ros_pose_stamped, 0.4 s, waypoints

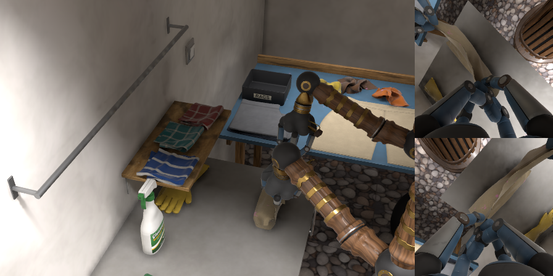R 477 -282 1044, 9 24 -97, 100 0 9, 0, tips 0 -10 178, -25 0 113, 0 7 176, 16 0 147. L 468 -61 1045, 9 -40 -91, -100 0 -9, 0, tips 0 3 174, -25 0 113, 0 -15 180, 16 0 147. Base. Camera 279 1205 2206, 27 -76 -59, -95 -32 -1
right_pose: {position: {x: 0.4765, y: -0.2823, z: 1.0436}, orientation: {x: -0.698, y: -0.704, z: -0.118, w: 0.054}}
right_gripper: {position: 0.0000}
right_thumb: {thumb_x: 0.0000, thumb_y: -0.0096, thumb_z: 0.1780}
right_index: {index_x: -0.0251, index_y: 0.0000, index_z: 0.1126}
right_middle: {middle_x: 0.0002, middle_y: 0.0066, middle_z: 0.1757}
right_ring: {ring_x: 0.0163, ring_y: -0.0003, ring_z: 0.1470}
left_pose: {position: {x: 0.4681, y: -0.0615, z: 1.0455}, orientation: {x: 0.683, y: -0.699, z: 0.179, w: 0.113}}
left_gripper: {position: 0.0000}
left_thumb: {thumb_x: 0.0000, thumb_y: 0.0035, thumb_z: 0.1737}
left_index: {index_x: -0.0253, index_y: -0.0001, index_z: 0.1127}
left_middle: {middle_x: -0.0005, middle_y: -0.0145, middle_z: 0.1801}
left_ring: {ring_x: 0.0163, ring_y: -0.0001, ring_z: 0.1472}
base: {forward: 0.0000, left: 0.0000, turn_left: 0.000}

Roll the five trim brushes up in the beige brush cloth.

right_pose: {position: {x: 0.4799, y: -0.2823, z: 1.0445}, orientation: {x: -0.699, y: -0.704, z: -0.117, w: 0.055}}
right_thumb: {thumb_x: 0.0000, thumb_y: -0.0025, thumb_z: 0.1737}
right_index: {index_x: -0.0259, index_y: 0.0000, index_z: 0.1139}
right_middle: {middle_x: 0.0000, middle_y: 0.0032, middle_z: 0.1741}
right_ring: {ring_x: 0.0202, ring_y: -0.0003, ring_z: 0.1425}
left_pose: {position: {x: 0.4717, y: -0.0612, z: 1.0475}, orientation: {x: 0.683, y: -0.699, z: 0.178, w: 0.116}}
left_thumb: {thumb_x: 0.0000, thumb_y: 0.0014, thumb_z: 0.1725}
left_index: {index_x: -0.0261, index_y: 0.0000, index_z: 0.1134}
left_middle: {middle_x: 0.0003, middle_y: -0.0032, middle_z: 0.1741}
left_ring: {ring_x: 0.0200, ring_y: 0.0000, ring_z: 0.1430}
